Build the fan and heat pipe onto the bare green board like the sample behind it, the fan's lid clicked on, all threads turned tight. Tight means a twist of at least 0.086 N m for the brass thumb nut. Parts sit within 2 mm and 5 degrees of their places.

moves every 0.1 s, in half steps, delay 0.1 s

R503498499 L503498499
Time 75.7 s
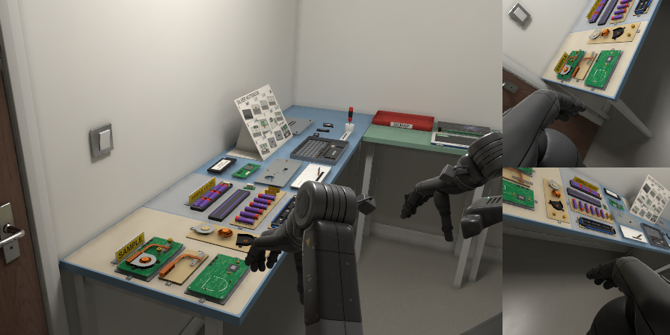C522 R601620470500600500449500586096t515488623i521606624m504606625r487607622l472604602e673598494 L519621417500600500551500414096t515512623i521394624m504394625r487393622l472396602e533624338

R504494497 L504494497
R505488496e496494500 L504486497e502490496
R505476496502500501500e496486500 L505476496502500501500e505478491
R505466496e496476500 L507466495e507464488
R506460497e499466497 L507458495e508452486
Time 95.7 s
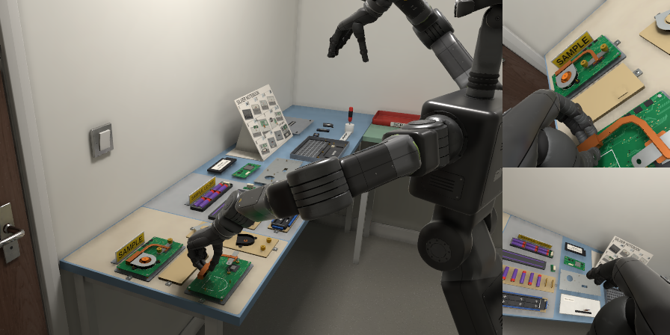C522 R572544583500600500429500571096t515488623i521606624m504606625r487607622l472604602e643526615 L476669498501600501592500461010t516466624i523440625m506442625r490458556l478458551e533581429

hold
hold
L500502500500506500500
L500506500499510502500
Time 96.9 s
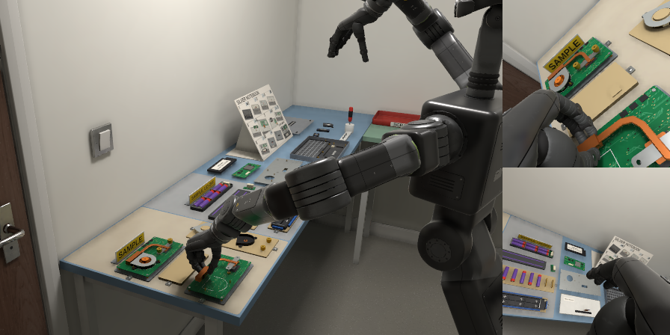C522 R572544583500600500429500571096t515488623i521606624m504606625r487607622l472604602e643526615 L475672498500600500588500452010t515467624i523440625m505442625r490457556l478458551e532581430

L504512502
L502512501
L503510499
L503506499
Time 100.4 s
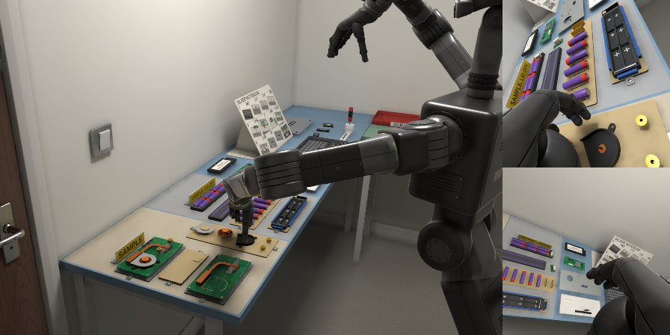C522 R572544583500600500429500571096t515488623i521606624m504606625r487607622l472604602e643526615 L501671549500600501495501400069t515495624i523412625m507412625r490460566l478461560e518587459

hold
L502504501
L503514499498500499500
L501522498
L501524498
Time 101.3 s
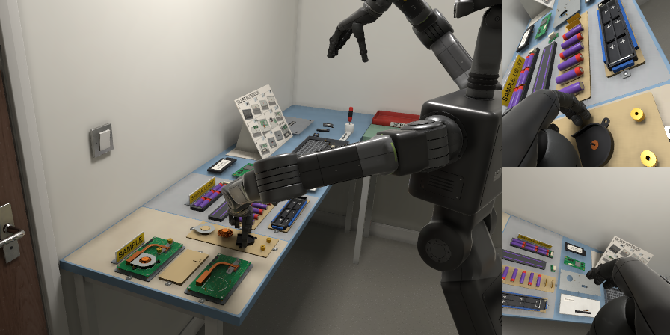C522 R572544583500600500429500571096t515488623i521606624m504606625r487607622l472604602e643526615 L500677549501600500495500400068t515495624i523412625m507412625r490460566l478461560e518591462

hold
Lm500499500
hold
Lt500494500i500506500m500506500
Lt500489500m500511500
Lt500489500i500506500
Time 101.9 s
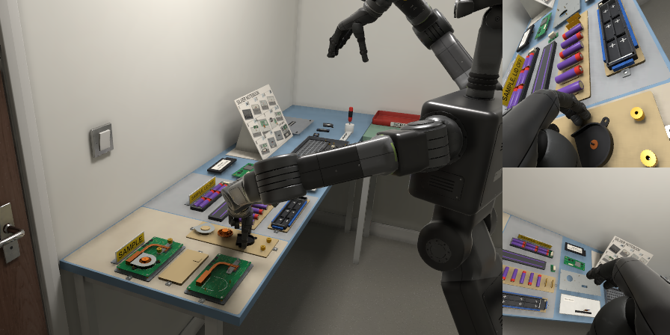C522 R572544583500600500429500571096t515488623i521606624m504606625r487607622l472604602e643526615 L500677549500600500495500400064t515493624i523414625m507413625r490460566l478461560e518591462

Lt500496500i500505500m500505500
Lt500502500i500505500m500499500
Lt500497500i500502501m500502500
Lt500492499i500502500m500504499r500500497l501499498
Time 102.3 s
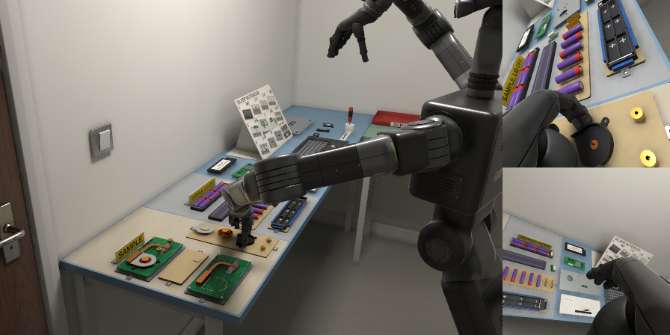C522 R572544583500600500429500571096t515488623i521606624m504606625r487607622l472604602e643526615 L500677549500600500495500400054t515489624i523421625m507419625r490460566l478461560e518591462

hold
L503494499t501491499i500504499m500506499r500500497l501499497
L504486500r500500497l501500497
L502472496
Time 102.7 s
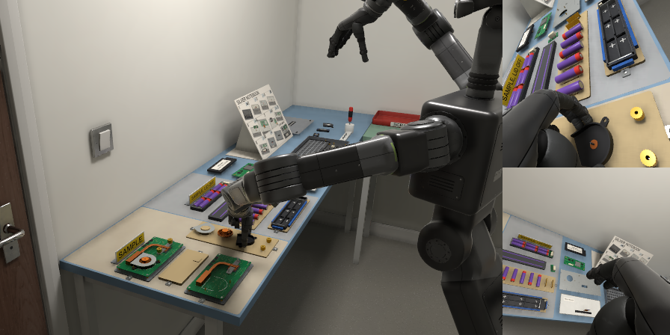C522 R572544583500600500429500571096t515488623i521606624m504606625r487607622l472604602e643526615 L500677549501600500495500400051t515487624i524421625m507420625r490460563l479460557e518590461

L500458491500504500500r500500497l500500498
L491454467500508500500t500491499r500499497l500500498
L481460435500514500500e514484450
L471474404500518500500r500499497l500499498e520484434
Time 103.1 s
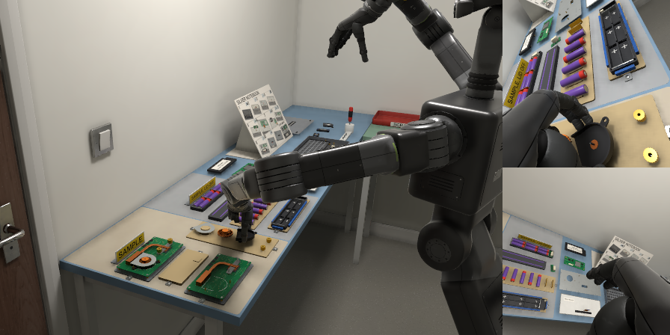C522 R572544583500600500429500571096t515488623i521606624m504606625r487607622l472604602e643526615 L499670545501600500492500400051t515487624i524421625m507420625r490460559l479460554e520588455

L466488388502520501500
L465498380500520500500
L464496380500520500500r500499499l500499498
L464498378500520500500
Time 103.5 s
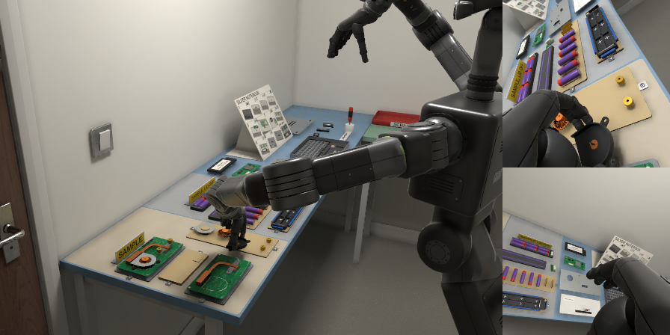C522 R572544583500600500429500571096t515488623i521606624m504606625r487607622l472604602e643527615 L493668524500600500479500402051t515487624i524421625m507420625r490459557l478459552e524586443

L464498378500520500500
L466500383500520500500t499491499r499499499
L467502390500518500500
L474508415500516500500
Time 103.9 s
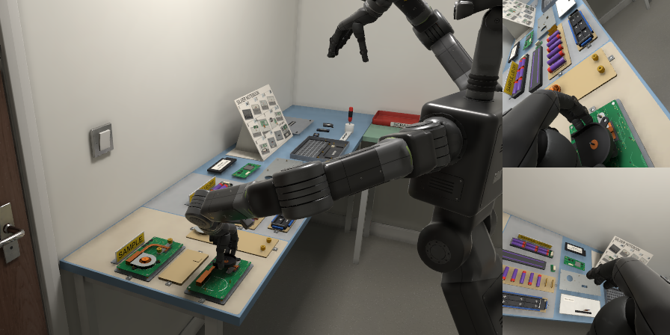C522 R572544583500600500429500571096t515488623i521606624m504606625r487607622l472604602e643527615 L486669501501600501467501406051t515487624i524421625m507420625r490458556l478459551e528586437

L483512440
L491512470499506502500e496500507
hold
L501500498
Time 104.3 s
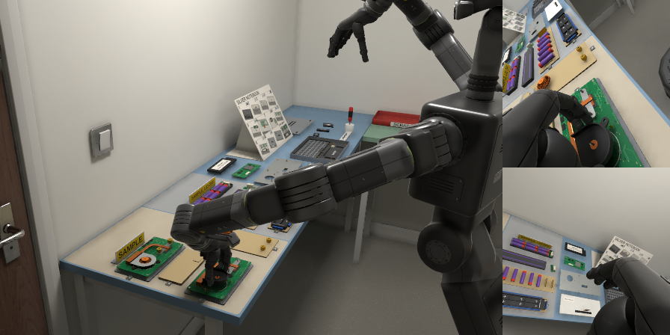C522 R572544583500600500429500571096t515488623i521606624m504606625r487607622l472604602e644526615 L483671491500600501461501408051t515487624i524421625m507420625r489458556l478459551e528586437

hold
hold
hold
hold
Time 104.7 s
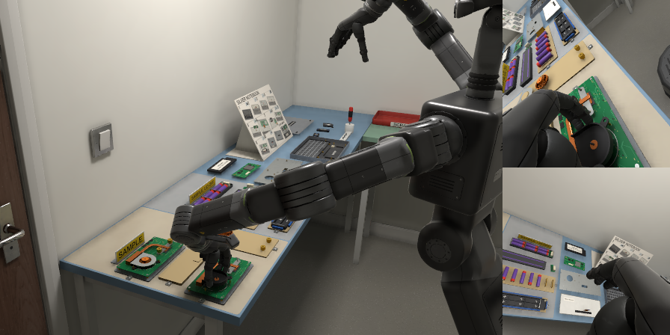C522 R572544583500600500429500571096t515488623i521606624m504606625r487607622l472604602e643526615 L483671491500600501461501408051t515487624i524421625m507420625r489458556l478459551e528586437

Lt501491499r500499500
L502496501
hold
hold
L502500501
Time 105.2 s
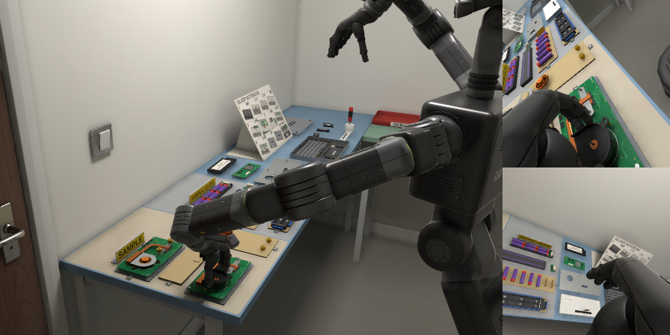C522 R572544583500600500429500571096t515488623i521606624m504606625r487607622l472604602e643526615 L482671491500600501461501408051t515487624i524421625m507420625r490457556l478459551e528586437

L502504501499502502500
L504510502
L504512502
L504514502
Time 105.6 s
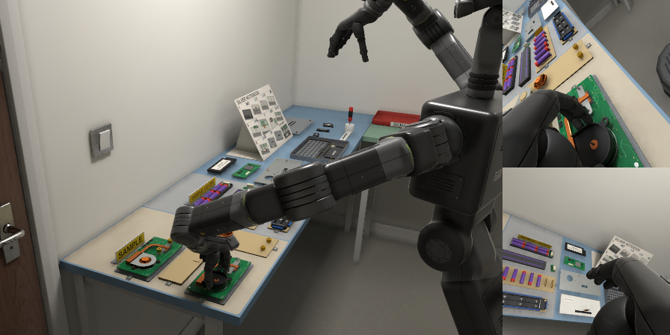C522 R572544583500600500429500571096t515488623i521606624m504606625r487607622l472604602e643526615 L482673491499600500460500408051t515487624i524421625m507420625r490457556l478459551e528586438

L502512501
hold
hold
hold
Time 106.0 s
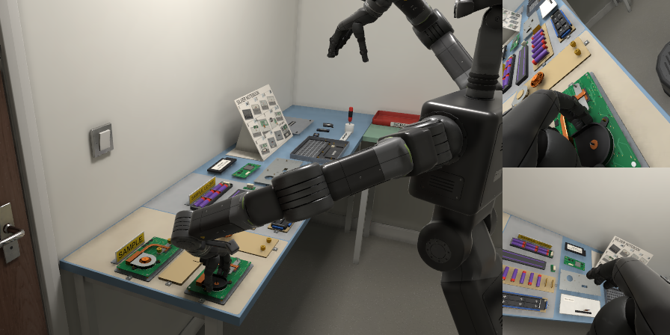C522 R572544583500600500429500571096t515488623i521606624m504606625r487607622l472604602e643526615 L482675491499600500460500408052t515487624i524421625m507420625r490457556l478459551e527587439

Lt500494500i500503500m500504500
Lt500498500i500501500m500501500
L502496501500498500500t500501500i500499500m500499500
Lt500501500i500498500
L502488501t500502500i500498500m500498500
L503480504t500502500i500497500m500497500
L502468517t500505500i500494500m500494500r500501501l500501501
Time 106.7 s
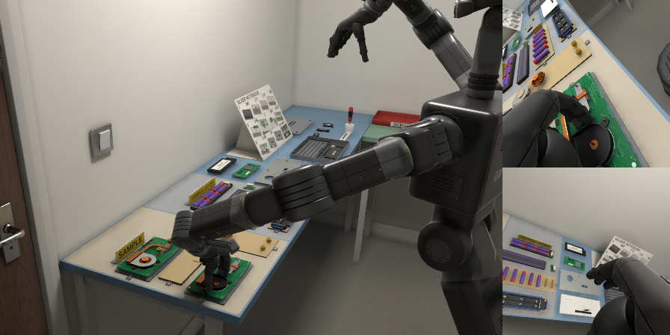C522 R572544583500600500429500571096t515488623i521606624m504606625r487607622l472604602e643526615 L482674491499600500461500408055t515489624i524419625m507418625r490457556l478459551e528586438

L504466530t500505500i500493500m500494500r500500503
L504470534r500502506l500501504
L503478527r500501503
L502488517501500498500r500502506l501501506
